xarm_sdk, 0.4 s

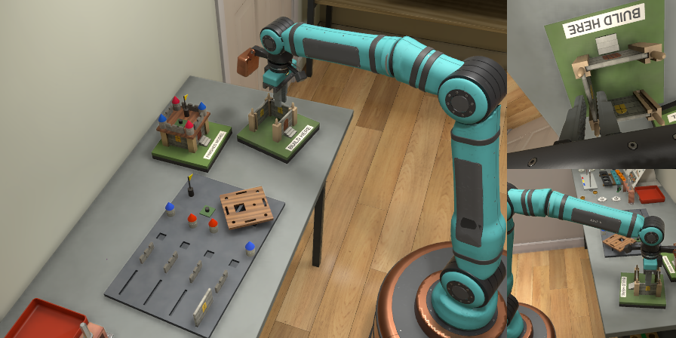R 624 -383 101, 0 0 -100, 47 88 0, 16. Camera 491 995 1214, 11 -69 -71, -99 -12 -4
arm.set_servo_cartesian([623.6, -383.0, 101.3, -179.8, 0.1, 151.7])
arm.set_gripper_position(127)

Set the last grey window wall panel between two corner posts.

arm.set_servo_cartesian([638.6, -297.1, 138.1, -179.8, 0.0, 162.5])
